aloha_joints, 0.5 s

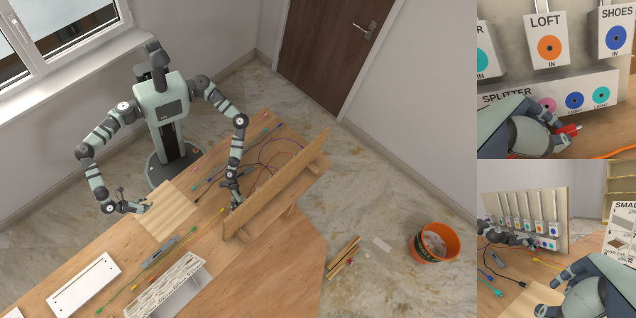R joints 101 64 66 74 33 -59 -62, 513 -286 200, -38 69 -62, 87 49 1, 15, tips 13 20 104, 13 59 105, 5 37 62, -8 34 55. L joints 79 28 63 71 2 29 -18, 688 117 32, 40 -55 -73, -87 -48 -12, 0, tips 13 -35 105, 13 -58 105, 5 -36 62, -8 -34 56. Torso joints 743. Base. Camera 1280 -248 1892, -41 25 -88, 45 89 5
[1.374, 0.493, 1.093, 1.244, 0.033, 0.515, -0.316, 0.00, 0.013, -0.035, 0.105, 0.013, -0.058, 0.105, 0.005, -0.036, 0.062, -0.008, -0.034, 0.056, 1.761, 1.115, 1.156, 1.297, 0.570, -1.022, -1.090, 0.18, 0.013, 0.020, 0.104, 0.013, 0.059, 0.105, 0.005, 0.037, 0.062, -0.008, 0.034, 0.055, 0.743, 0.000, 0.000, 0.000]

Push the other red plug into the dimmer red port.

[1.404, 0.858, 1.346, 1.694, 0.422, 0.758, 0.098, 0.01, 0.015, -0.050, 0.098, 0.015, -0.042, 0.100, 0.005, -0.036, 0.057, -0.008, -0.034, 0.051, 1.750, 1.113, 1.157, 1.293, 0.562, -1.021, -1.092, 0.19, 0.012, 0.020, 0.104, 0.013, 0.058, 0.105, 0.005, 0.036, 0.062, -0.008, 0.034, 0.055, 0.747, 0.000, 0.000, 0.000]
